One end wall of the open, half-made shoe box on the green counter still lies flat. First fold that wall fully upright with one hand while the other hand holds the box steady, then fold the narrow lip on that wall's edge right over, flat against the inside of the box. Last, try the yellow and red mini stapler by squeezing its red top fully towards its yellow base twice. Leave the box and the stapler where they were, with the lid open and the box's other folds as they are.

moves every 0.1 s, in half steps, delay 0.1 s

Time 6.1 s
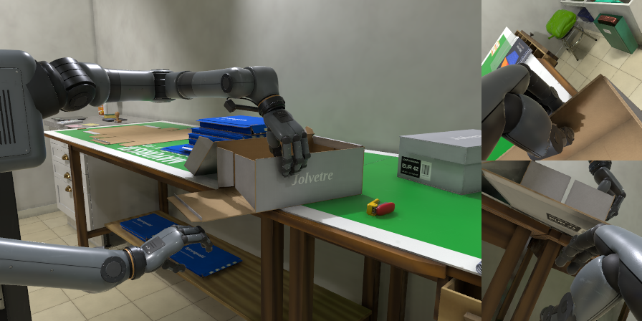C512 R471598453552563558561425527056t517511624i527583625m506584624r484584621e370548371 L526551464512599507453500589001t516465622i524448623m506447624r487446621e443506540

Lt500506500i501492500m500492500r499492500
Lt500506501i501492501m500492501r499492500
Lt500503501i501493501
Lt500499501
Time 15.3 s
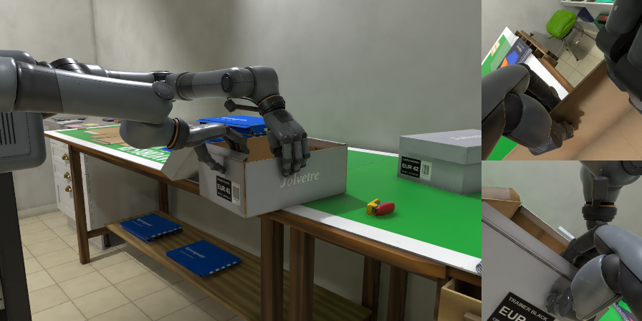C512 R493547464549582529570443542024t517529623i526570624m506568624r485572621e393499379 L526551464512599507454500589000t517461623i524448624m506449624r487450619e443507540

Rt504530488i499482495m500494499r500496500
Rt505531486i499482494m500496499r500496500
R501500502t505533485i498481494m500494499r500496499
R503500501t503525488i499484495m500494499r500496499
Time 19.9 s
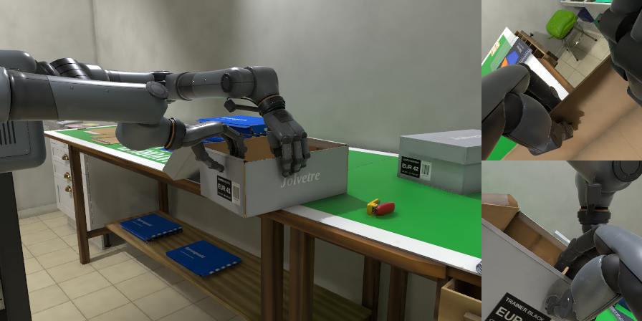C512 R492546464552580531569440541031t517524623i526572625m506571625r485571621e391503376 L526551464512599507454500589000t517460622i524448624m506449624r487449620e443507540

Ri500499499
R500502500t500503500i500495499r500497500
R501506502497498504500t500505500i499494499m500499500r501493500
R504508503497498506500t501515497i499489498m500495499
R504506503t503526492i499484496m500492498r500495499
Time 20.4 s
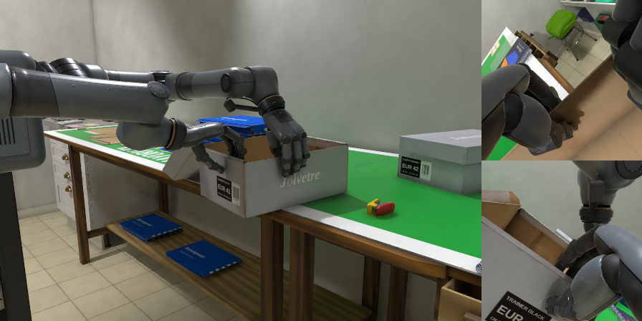C512 R492547464550581530569441542027t517526623i525569625m506571625r486568621e392502377 L526551463512599507454500589000t517460622i524448624m506449624r487449619e443507540

Rt503527490i499484495m500492497r500494498
Rt502513495i499491497m500497499
R500496500500500500500t501511496i499490497m500496499r500495499
Rt503521491i499483494m500493499r500494498
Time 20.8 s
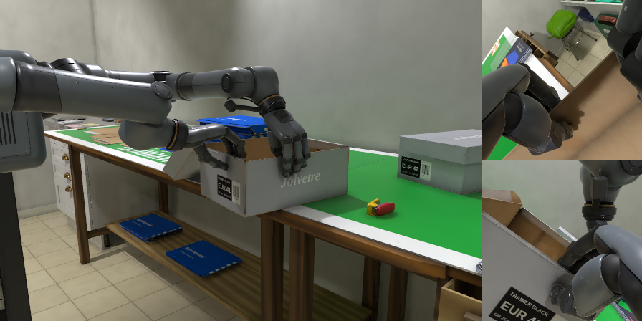C512 R493548464549582530570443542009t517538620i525562623m506564623r486564621e392499378 L526551464512599507453500589000t516460622i524448624m506448624r487449620e443507540

R500498500t504526488i498481493m500493498r500494498
R500502500t504529486i498480492m500492497r500494498
Rm500492497
R500502500i498480492
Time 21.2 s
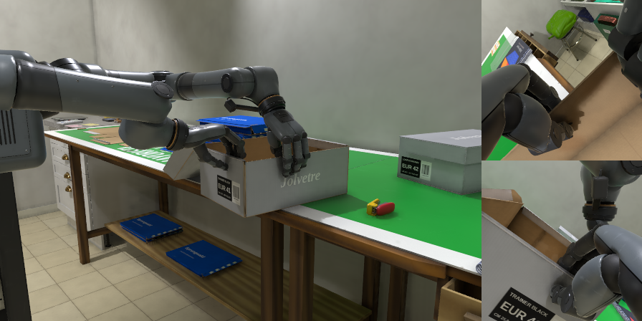C512 R492548464549582530570443542006t517538621i525560623m506562623r486563620e392498379 L526551464512599507454500589000t516460622i524448624m506448624r487449620e443507540

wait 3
Rt502515494i499490496m500496498r500497499
Rt500501500i500499500m500499500r500501500
Rt500499500i500501500m500501500
Rt500499500i500501500m500502500r500502500
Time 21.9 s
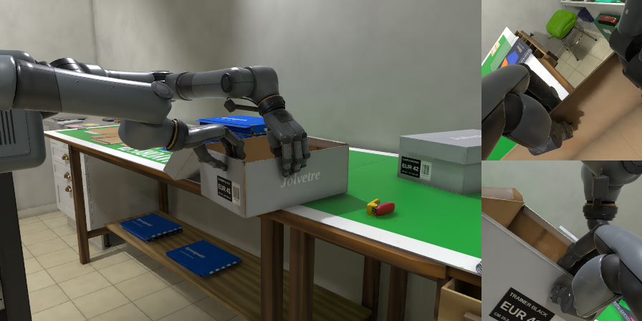C512 R492548464549582530571443542007t517537621i525560624m506562623r486563621e392498379 L526551464512599507454500589000t516460622i524448624m506448624r487449620e443507540

Rt500499500i500502500m500502500r500502500
Rt500498500i500502500m500503500r500503500
Rt500488501i501509500m500509500r499508500
Rt500484502i501511500m500508501r499506500
